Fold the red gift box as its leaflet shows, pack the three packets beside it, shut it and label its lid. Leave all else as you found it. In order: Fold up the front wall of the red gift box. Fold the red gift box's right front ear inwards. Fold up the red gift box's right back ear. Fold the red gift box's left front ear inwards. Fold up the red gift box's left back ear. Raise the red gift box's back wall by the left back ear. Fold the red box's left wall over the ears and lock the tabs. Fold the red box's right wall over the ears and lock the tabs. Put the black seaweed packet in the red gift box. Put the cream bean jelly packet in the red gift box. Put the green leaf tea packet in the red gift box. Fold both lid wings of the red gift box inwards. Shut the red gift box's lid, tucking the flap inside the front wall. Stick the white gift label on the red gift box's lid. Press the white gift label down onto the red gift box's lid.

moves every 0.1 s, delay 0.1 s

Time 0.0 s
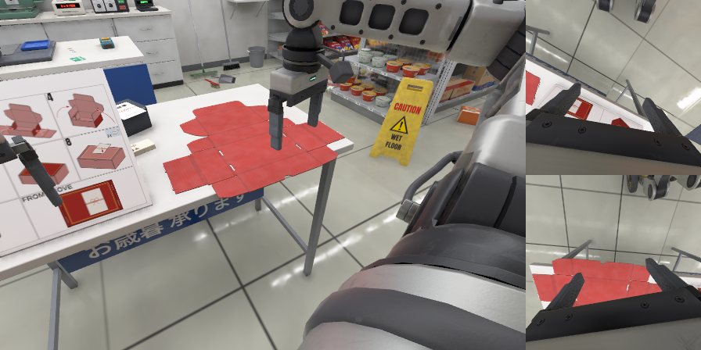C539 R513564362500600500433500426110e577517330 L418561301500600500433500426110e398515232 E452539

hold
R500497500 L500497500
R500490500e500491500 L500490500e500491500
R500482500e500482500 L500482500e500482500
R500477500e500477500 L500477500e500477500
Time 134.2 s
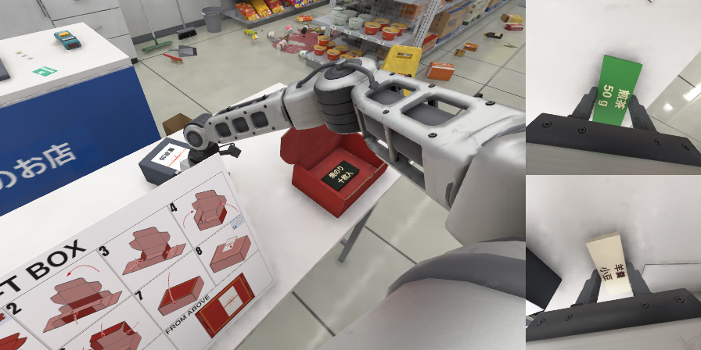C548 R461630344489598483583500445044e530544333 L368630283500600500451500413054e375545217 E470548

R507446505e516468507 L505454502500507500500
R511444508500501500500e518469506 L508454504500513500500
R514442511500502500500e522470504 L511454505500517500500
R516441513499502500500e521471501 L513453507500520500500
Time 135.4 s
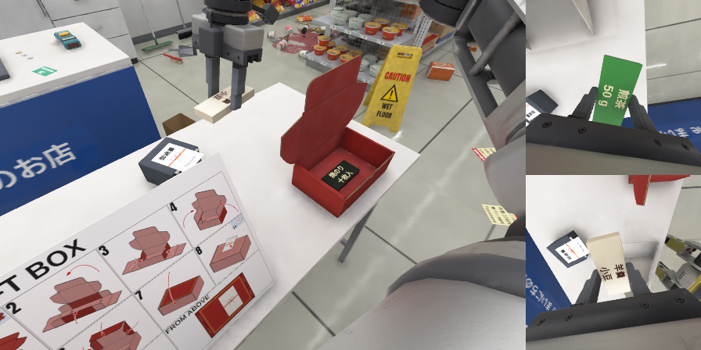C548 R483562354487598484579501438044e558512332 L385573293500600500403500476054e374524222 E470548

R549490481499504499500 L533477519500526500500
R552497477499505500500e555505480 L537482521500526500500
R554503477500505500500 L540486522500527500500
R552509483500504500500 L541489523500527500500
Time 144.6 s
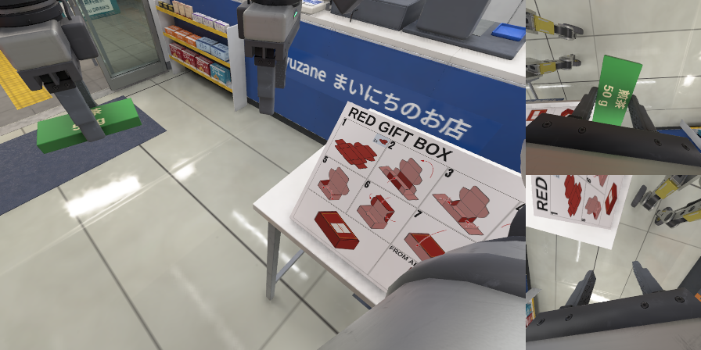C548 R501554340500600500473500404066e569507328 L439554323501600500451500587054e401515260 E470548

B489499554
L501500500 B490500549
R501500500 B491500543
B492500538
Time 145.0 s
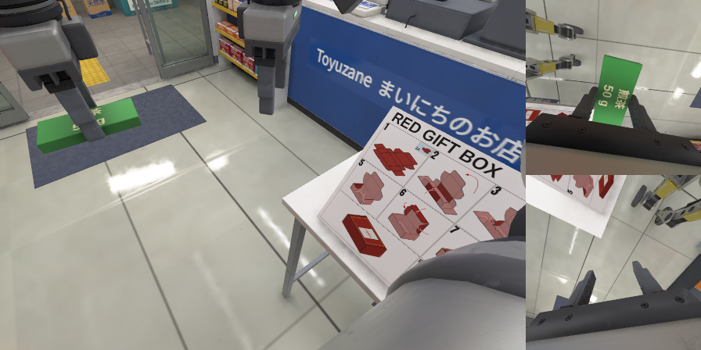C548 R501554340500600500473500404066e571507327 L439554323501600500451500587054e401515263 E470548

B493500533
B494500527
B495500521
R501500500 L501499501 B497500514
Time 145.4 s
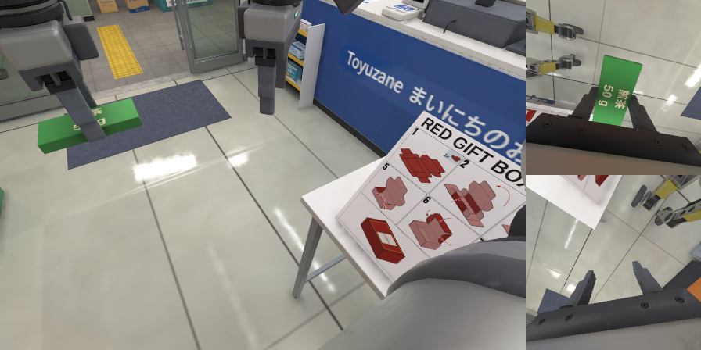C548 R501554340500600500473500404066e571507327 L439554323501600500451500587054e401515263 E470548

B499500508
L501500501 B499500503
B494500498
B486500493
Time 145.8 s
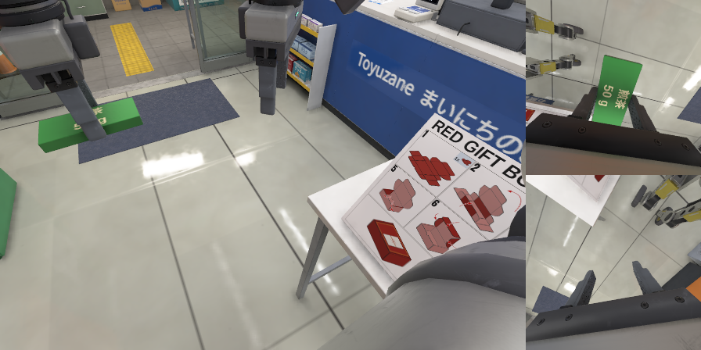C548 R501554340500600500473500404066e572507326 L439554323501600500451500587054e402515263 E470548

B476500489
B467500486
R501499499 B459500482
B452501478
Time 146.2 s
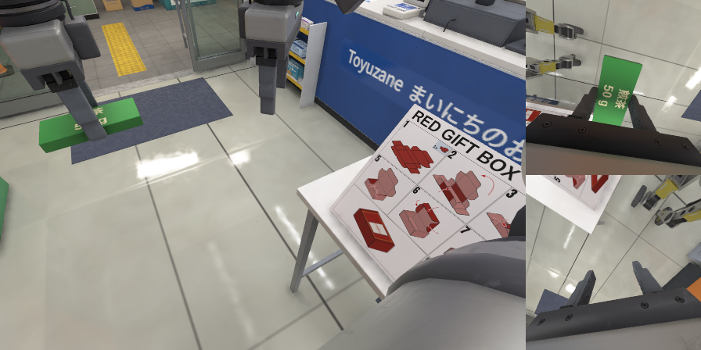C548 R501554340500600500473500404066e574507324 L439554323501600500451500587054e403515262 E470548

B446502475
R501499499 L501499499 B441502473
B436501471
B432501469
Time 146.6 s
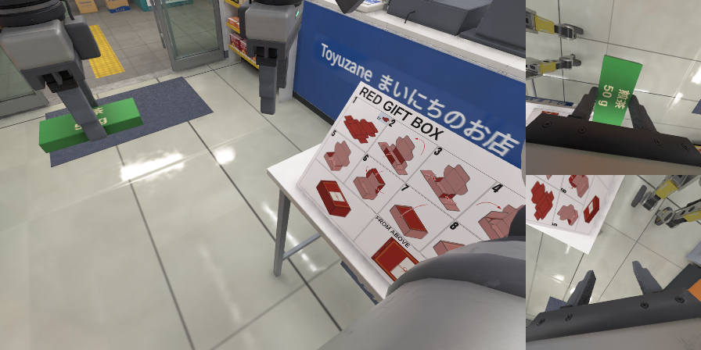C548 R501554340500600500473500404066e572507326 L439554323501600500451500587054e402515263 E470548

B430502468
B429503468
B429502468
B431502468
